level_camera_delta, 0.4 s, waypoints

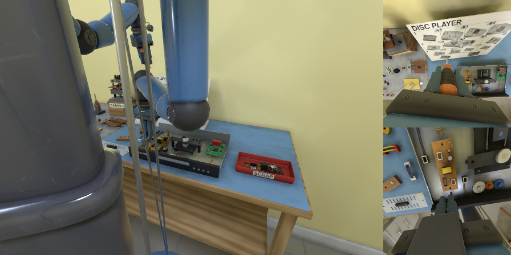R -177 343 658, -1 100 0, 94 1 -35, 8. L -223 77 923, 8 97 23, 84 6 -54, 29. Base. Camera 436, 0 43 90, 100 -1 0

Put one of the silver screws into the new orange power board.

R509503494500500499499 L499500500500500500471 B500500500
